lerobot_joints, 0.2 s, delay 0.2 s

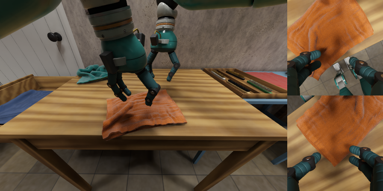R joints 84 22 -57 49 80 -99 -20, 547 -64 911, -18 4 -98, 48 87 -5, 55, tips 0 -36 145, 12 35 146, -12 35 147. L joints 62 32 -50 114 58 -100 141, 404 20 912, 19 -16 -97, -49 -87 5, 54, tips 0 36 145, 12 -35 146, -12 -35 146. Torso joints 485. Base. Head 0 34. Camera 197 0 1060, 83 0 -57, 0 -100 0
{"right_j1.pos": 83.9, "right_j2.pos": 21.8, "right_j3.pos": -57.2, "right_j4.pos": 48.5, "right_j5.pos": 80.1, "right_j6.pos": -99.1, "right_j7.pos": -19.7, "right_grip.pos": 43, "right_thumb_x.pos": 0.0, "right_thumb_y.pos": -36.5, "right_thumb_z.pos": 145.0, "right_index_x.pos": 11.5, "right_index_y.pos": 35.5, "right_index_z.pos": 146.5, "right_middle_x.pos": -11.5, "right_middle_y.pos": 35.1, "right_middle_z.pos": 146.7, "left_j1.pos": 62.5, "left_j2.pos": 31.6, "left_j3.pos": -50.2, "left_j4.pos": 114.4, "left_j5.pos": 58.3, "left_j6.pos": -99.9, "left_j7.pos": 141.4, "left_grip.pos": 43, "left_thumb_x.pos": 0.0, "left_thumb_y.pos": 36.2, "left_thumb_z.pos": 145.2, "left_index_x.pos": 11.5, "left_index_y.pos": -35.1, "left_index_z.pos": 146.3, "left_middle_x.pos": -11.5, "left_middle_y.pos": -35.3, "left_middle_z.pos": 146.4, "t1.pos": 485.2, "forward.pos": 0.0, "left.pos": 0.0, "turn_left.pos": 0.0, "pan.pos": 0.0, "tilt.pos": 34.4}

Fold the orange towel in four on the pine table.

{"right_j1.pos": 83.9, "right_j2.pos": 21.7, "right_j3.pos": -57.2, "right_j4.pos": 48.3, "right_j5.pos": 80.1, "right_j6.pos": -99.0, "right_j7.pos": -19.9, "right_grip.pos": 44, "right_thumb_x.pos": 0.0, "right_thumb_y.pos": -36.7, "right_thumb_z.pos": 145.1, "right_index_x.pos": 11.5, "right_index_y.pos": 35.7, "right_index_z.pos": 146.5, "right_middle_x.pos": -11.5, "right_middle_y.pos": 35.7, "right_middle_z.pos": 146.7, "left_j1.pos": 62.6, "left_j2.pos": 31.5, "left_j3.pos": -50.3, "left_j4.pos": 114.1, "left_j5.pos": 58.3, "left_j6.pos": -99.8, "left_j7.pos": 141.3, "left_grip.pos": 43, "left_thumb_x.pos": 0.0, "left_thumb_y.pos": 36.2, "left_thumb_z.pos": 145.2, "left_index_x.pos": 11.5, "left_index_y.pos": -35.3, "left_index_z.pos": 146.3, "left_middle_x.pos": -11.5, "left_middle_y.pos": -35.5, "left_middle_z.pos": 146.3, "t1.pos": 485.2, "forward.pos": 10.7, "left.pos": -16.3, "turn_left.pos": 4.4, "pan.pos": 0.0, "tilt.pos": 34.4}
